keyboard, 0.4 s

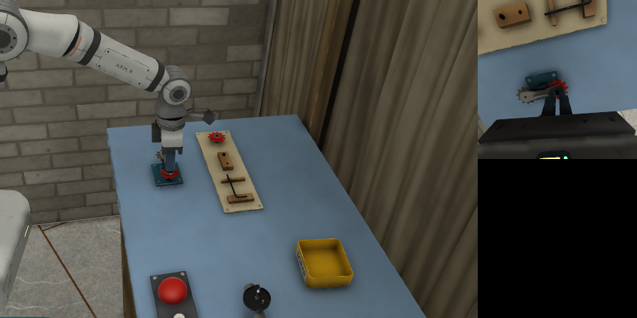R -79 844 1038, 0 100 1, 15 1 -99, 7. Camera 910, 7 61 79, 99 -11 0

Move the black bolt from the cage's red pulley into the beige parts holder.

> d8 r13 w3 e7 x7
